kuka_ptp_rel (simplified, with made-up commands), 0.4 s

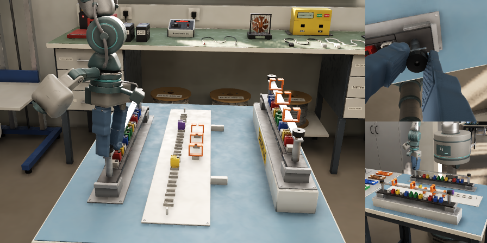R joints 2 51 111 -20 21 -148, 516 -49 105, -4 -12 -99, -27 -95 13, 22. Torso joints 410. Base. Camera 874 -800 504, -22 90 -38, 97 24 1

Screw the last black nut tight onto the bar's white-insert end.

PTP_REL {A1 1.22, A2 0.74, A3 -2.27, A4 12.32, A5 5.16, A6 37.01}
GRIP(14.7)
